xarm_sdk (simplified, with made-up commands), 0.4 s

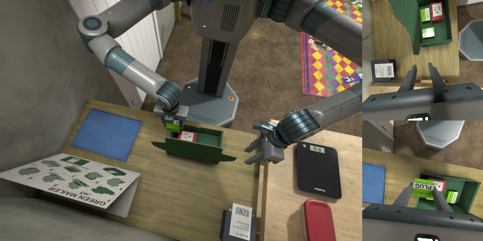R 600 -63 123, 0 0 -100, -11 99 0, 61. L 649 271 172, 17 -22 -96, -98 -16 -14, 40. Base. Camera 897 99 896, -39 -16 -91, -32 95 -3
right.set_servo_cartesian([600.1, -63.0, 123.3, -179.8, -0.1, -173.6])
right.set_gripper_position(405)
left.set_servo_cartesian([648.9, 271.3, 171.8, -172.0, -13.7, -82.6])
left.set_gripper_position(265)
base.move(0.0, 0.0, 0.0)

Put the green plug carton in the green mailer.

right.set_servo_cartesian([590.8, 35.1, 116.2, -180.1, -0.1, -173.7])
right.set_gripper_position(389)
left.set_servo_cartesian([648.7, 271.6, 171.7, -172.0, -13.8, -82.6])
